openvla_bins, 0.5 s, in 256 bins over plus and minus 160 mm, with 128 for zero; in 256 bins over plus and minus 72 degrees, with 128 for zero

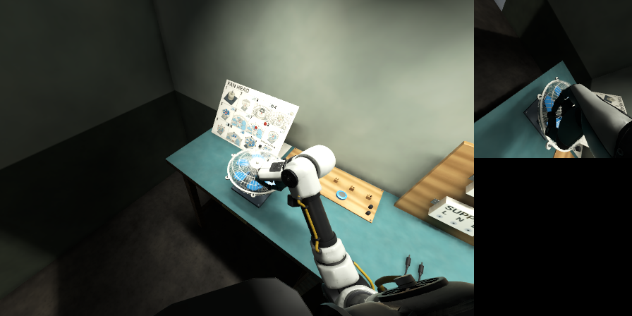R 110 97 654, 12 54 83, -90 -30 32, 2, tips 17 34 106, 19 57 108, 6 45 63, -10 43 56, -22 42 51. Base. Head -15 46. Camera 708, 0 -69 -72

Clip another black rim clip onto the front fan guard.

95 140 144 130 111 112 0 129 126 128 128 129 128 128 128 128 128 128 128 128 128 128 128 128 128 128 128
